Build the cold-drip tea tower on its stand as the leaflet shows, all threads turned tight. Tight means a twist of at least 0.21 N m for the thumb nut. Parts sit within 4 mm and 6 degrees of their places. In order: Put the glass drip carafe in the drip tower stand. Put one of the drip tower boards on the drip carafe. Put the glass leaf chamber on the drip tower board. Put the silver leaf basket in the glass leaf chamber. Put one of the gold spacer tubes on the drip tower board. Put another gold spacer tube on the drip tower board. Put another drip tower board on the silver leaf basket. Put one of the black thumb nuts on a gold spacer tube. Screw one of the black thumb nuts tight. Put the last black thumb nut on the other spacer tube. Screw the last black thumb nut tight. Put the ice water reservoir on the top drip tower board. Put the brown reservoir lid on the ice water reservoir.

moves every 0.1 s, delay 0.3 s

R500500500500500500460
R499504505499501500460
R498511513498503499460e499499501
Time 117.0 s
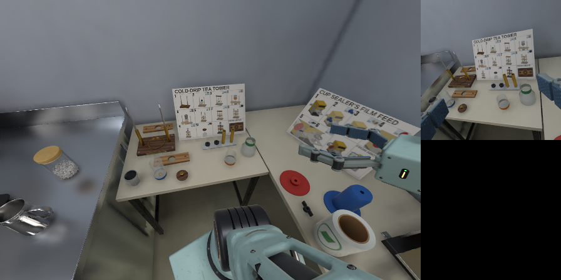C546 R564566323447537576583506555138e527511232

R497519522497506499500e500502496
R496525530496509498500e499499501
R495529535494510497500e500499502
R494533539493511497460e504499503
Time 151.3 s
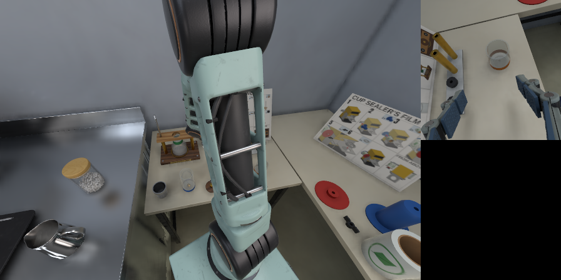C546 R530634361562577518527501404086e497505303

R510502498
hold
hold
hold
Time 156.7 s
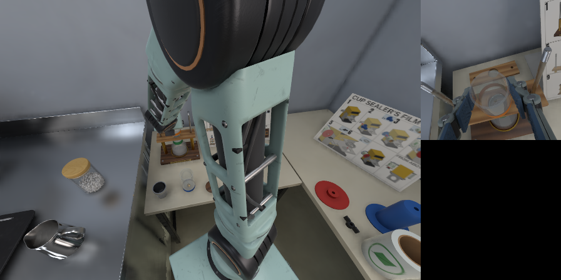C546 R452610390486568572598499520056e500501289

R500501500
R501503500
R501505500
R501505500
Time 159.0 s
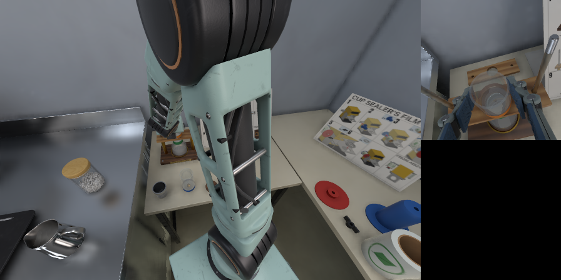C546 R452616390486568572598500520057e497503293

hold
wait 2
R501500500e497500498
Re496500496
R500499496500499500500
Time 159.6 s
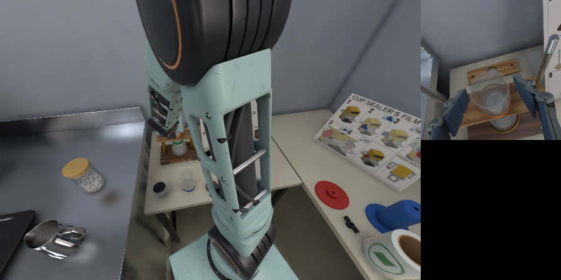C546 R452616390486568572598500520078e497503293

R502496488
R504488479
R505480473
R505470475
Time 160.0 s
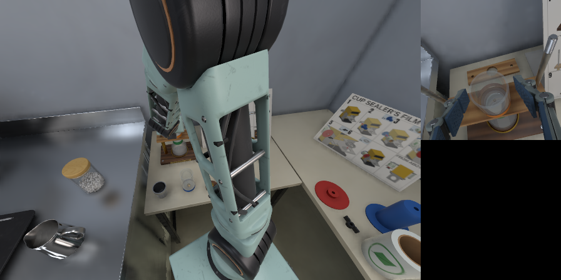C546 R452616390485568572598499520078e496502291

R504461486
R501456495
R499456499
R499461500e524501490
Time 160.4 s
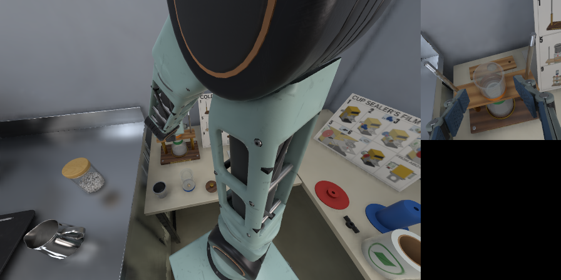C546 R454607380485567572598500520078e507500281

R500470500e520501496
R500482500
R500492501
hold
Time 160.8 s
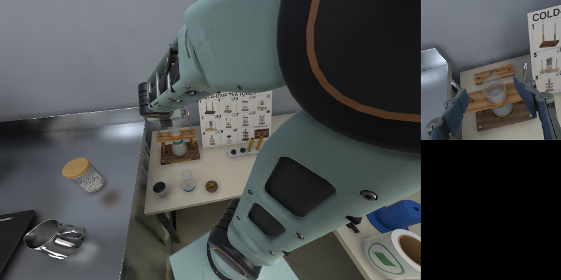C546 R455588378485568572598500520078e520499273

hold
hold
hold
hold
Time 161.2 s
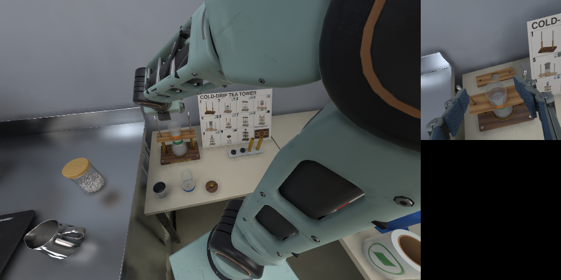C546 R455584378485568572598500520078e523500272

Re504501503
hold
hold
hold
hold
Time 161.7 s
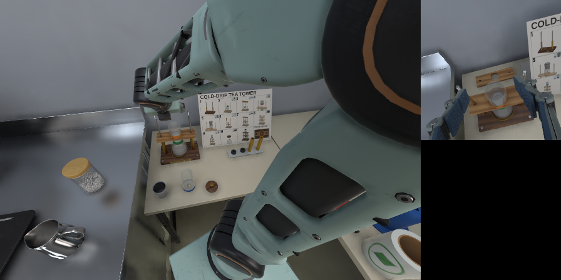C546 R455584378485568572598499520078e523500273

B500498499
B501494496
B502487492
B502480489
B503475485
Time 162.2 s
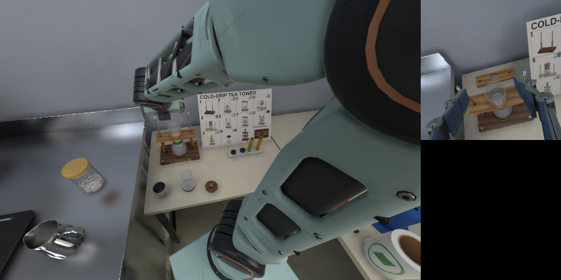C546 R455583378485568572598499520078e524500273

B503471483
B504468481
B504466480
B504466479
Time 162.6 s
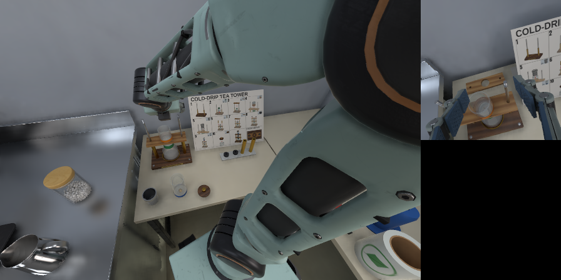C546 R455583378485568572598499520078e523500272

B503468480
B503471482
B503475485
B502480488
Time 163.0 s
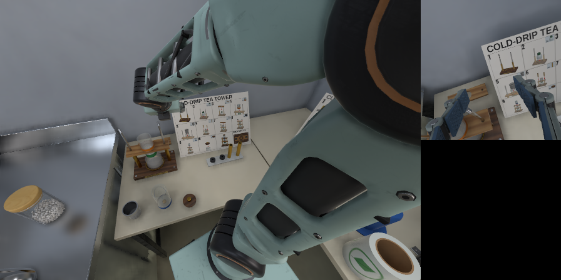C546 R455584378485568572598500520078e522500272

B501486492
B501493496
hold
hold
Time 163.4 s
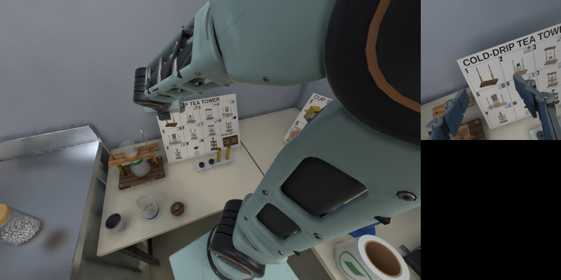C546 R455584378485568572598500520078e523500272

hold
hold
R499501499500500500508
R494504491500499500500
